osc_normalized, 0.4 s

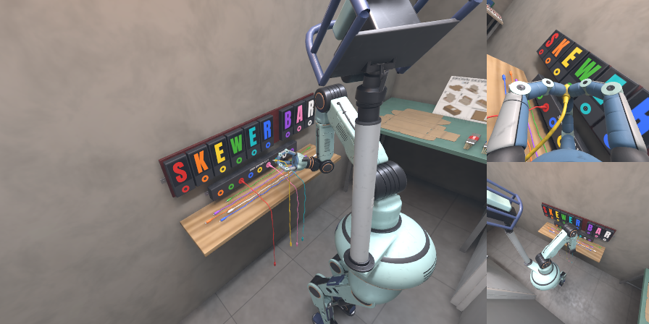R 411 60 1030, 55 80 24, 75 -60 29, 6, tips 0 -12 132, 8 4 131, -11 6 132. Base. Camera -244 711 1661, 68 -47 -56, -62 -78 -10

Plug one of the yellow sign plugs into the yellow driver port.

[0.130, -0.044, -0.210, -0.042, 0.184, -0.411, 0.73, 0.000, 0.000, 0.000, 0.000, 0.000, 0.000, 0.000, 0.000, 0.000, 0.000, 0.000, 0.000]
